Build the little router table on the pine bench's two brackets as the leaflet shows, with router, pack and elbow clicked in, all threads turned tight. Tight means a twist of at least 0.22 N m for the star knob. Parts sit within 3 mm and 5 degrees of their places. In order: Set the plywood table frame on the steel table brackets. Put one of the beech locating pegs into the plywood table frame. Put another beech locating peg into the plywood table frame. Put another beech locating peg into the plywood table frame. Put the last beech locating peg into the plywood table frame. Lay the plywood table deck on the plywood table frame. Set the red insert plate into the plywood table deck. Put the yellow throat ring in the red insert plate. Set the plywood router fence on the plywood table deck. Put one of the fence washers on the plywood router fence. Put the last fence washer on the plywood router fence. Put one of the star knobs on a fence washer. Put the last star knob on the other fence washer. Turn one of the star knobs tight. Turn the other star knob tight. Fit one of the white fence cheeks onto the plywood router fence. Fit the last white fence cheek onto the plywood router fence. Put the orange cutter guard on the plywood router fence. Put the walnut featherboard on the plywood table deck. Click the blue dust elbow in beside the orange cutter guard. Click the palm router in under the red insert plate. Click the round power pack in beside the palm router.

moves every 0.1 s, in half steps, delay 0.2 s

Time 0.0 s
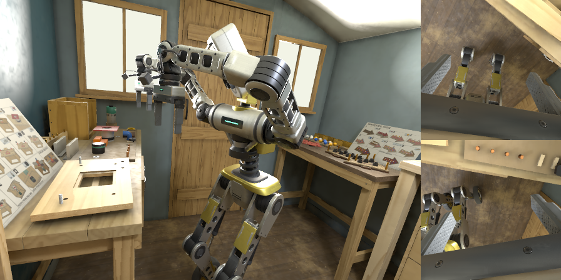C514 R422532502500600500434500575110e466488558 L470534408500600500434500575110e534491375

hold
R500494500 L500494500
R500482500e500482500 L500482500e500482500
R500466500e500464500 L500466500e500464500
R500454500e500454500 L500454500e500456500
R500446500e501454498 L500446500e499454502
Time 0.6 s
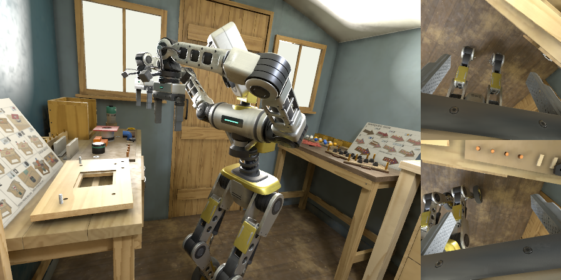C514 R422526502500600500434500575110e466484558 L470528408500600500434500575110e533487375

R500450500e501454498 L500450500e499454502
R500458500e500458500 L500458500e500456500
R500460500e500458500 L500460500e500458500
R500460500e500460500 L500460500e500460500
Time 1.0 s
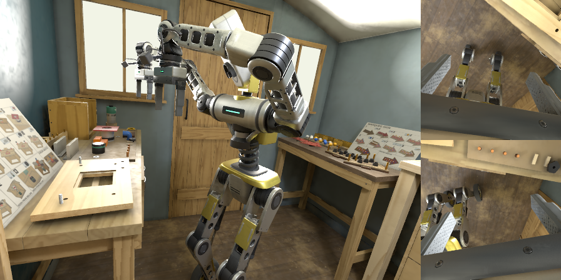C514 R422517502500600500434500575110e466474557 L470519408500600500434500575110e533478375

R500470500e499464502 L500470500e501464498
R500486500e499478504 L500486500e499478496
hold
hold
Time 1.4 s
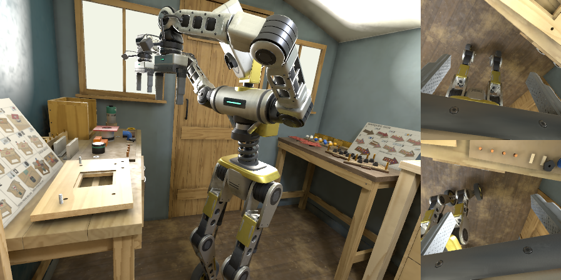C514 R422511502500600500434500575110e466467558 L470512408500600500434500575110e533470375

hold
hold
R488496528501508503460 L516510484
R474492559501516504460 L532524469
